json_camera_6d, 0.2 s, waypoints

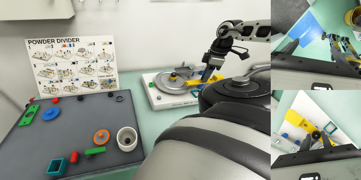R 344 -63 524, 0 75 66, -44 60 -67, 36. L -428 360 -63, 0 74 67, 68 -49 55, 110. Base. Head -47 42. Camera 423, 0 -74 -67
{"right": {"position": [0.344, -0.063, 0.524], "rotation": [0.899, 0.287, -0.330, -0.437, 0.599, -0.671], "gripper": 0.036}, "left": {"position": [-0.428, 0.360, -0.063], "rotation": [-0.733, -0.455, 0.506, 0.680, -0.489, 0.546], "gripper": 0.110}, "base": [0.000, 0.000, 0.000], "head": [-0.823, 0.732]}

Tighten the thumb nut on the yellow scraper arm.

{"right": {"position": [0.344, -0.063, 0.524], "rotation": [1.000, -0.012, 0.003, 0.010, 0.666, -0.746], "gripper": 0.036}, "left": {"position": [-0.428, 0.360, -0.063], "rotation": [-0.733, -0.455, 0.506, 0.680, -0.489, 0.546], "gripper": 0.110}, "base": [0.000, 0.000, 0.000], "head": [-0.823, 0.732]}
